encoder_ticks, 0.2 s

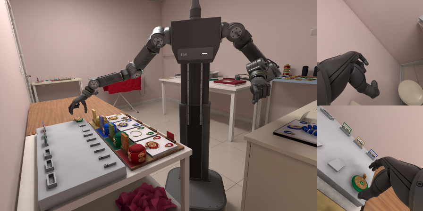R joints -34 40 48 71 63 -35 -15, 229 -724 62, 11 -9 -99, 75 -65 14, 71, tips 13 -2 104, 20 81 105, 5 81 105, -8 34 55, -18 33 50. L joints -11 43 -10 131 13 -51 31, 454 230 184, 37 -6 -93, -91 16 -37, 32, tips 13 -9 91, 13 -70 92, 6 -37 62, -8 -34 55, -18 -33 49. Torso joints 872. Base. Camera 1180 -4 378, -94 -20 -27, -19 98 -5
1667,2500,2594,2852,2762,1650,1872,71,13,-2,104,20,81,105,5,81,105,-8,34,55,-18,33,50,1919,2538,1935,3541,2196,1472,2400,32,13,-9,91,13,-70,92,6,-37,62,-8,-34,55,-18,-33,49,872,0,0,2048

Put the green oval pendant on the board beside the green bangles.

1713,2510,2563,2777,2800,1686,1805,71,13,-3,104,20,81,105,5,82,105,-8,34,55,-18,33,49,1918,2538,1935,3541,2196,1473,2400,31,13,-9,91,13,-70,92,6,-37,63,-8,-34,55,-18,-33,49,872,0,0,2048
